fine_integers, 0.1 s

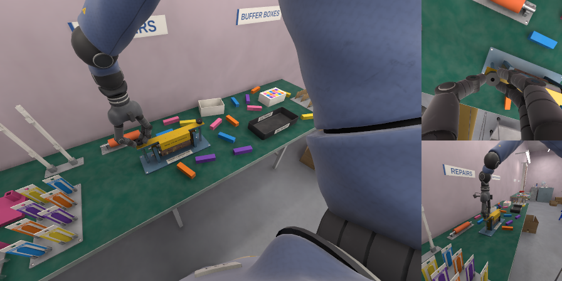R 662 77 918, 0 0 -100, 46 -89 0, 19, tips 0 -22 176, 15 20 178, -15 19 177. Base. Camera 132 -32 1371, 66 -26 -71, -36 -93 0
66170,7740,91786,-30518,-7411,11,1901,0,-2222,17589,1517,1957,17768,-1517,1900,17739,0,0,0

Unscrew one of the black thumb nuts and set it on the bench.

66175,7693,92074,-27995,-14050,-56,400,0,-361,16855,1517,472,17240,-1517,403,17198,0,1,2
